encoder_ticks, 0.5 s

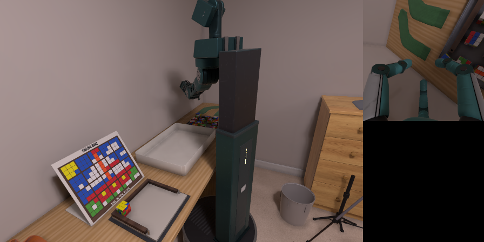R joints 28 55 44 -64 -55 -114, 618 -452 989, 11 -56 -82, -18 80 -57, 58, tips 0 -37 152, 32 19 152, -32 19 152. Torso joints 663. Base. Camera -584 768 1443, 71 -60 -38, -66 -75 -7
2368,2679,2544,1319,1423,756,58,0,-37,152,32,19,152,-32,19,152,663,0,0,2048

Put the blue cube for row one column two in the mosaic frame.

2417,2766,2412,1449,1495,626,57,0,-36,152,32,18,152,-32,18,152,663,0,0,2048
